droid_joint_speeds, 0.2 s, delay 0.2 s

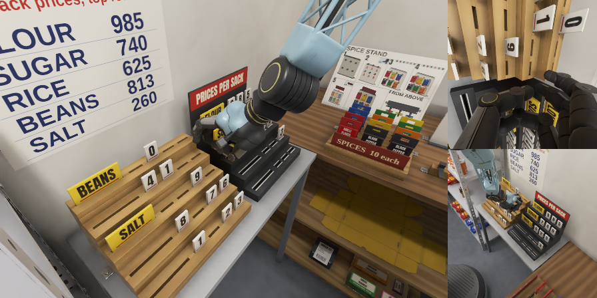R joints 58 49 35 127 22 -28 -48, 663 -278 974, 59 -17 -79, 76 -23 61, 4, tips 0 9 163, 30 51 178, 0 36 178, -30 -25 119. Torso joints 658. Camera 456 196 1364, 29 -74 -61, -93 -37 1

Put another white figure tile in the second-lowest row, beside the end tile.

[-0.41, 0.01, 0.02, -0.09, 0.36, -0.16, -0.02, 0.97, 0.000, 0.000, 0.000, 0.000, 0.000, 0.000, 0.000, 0.000, 0.000, 0.000, 0.000, 0.000, -0.004]
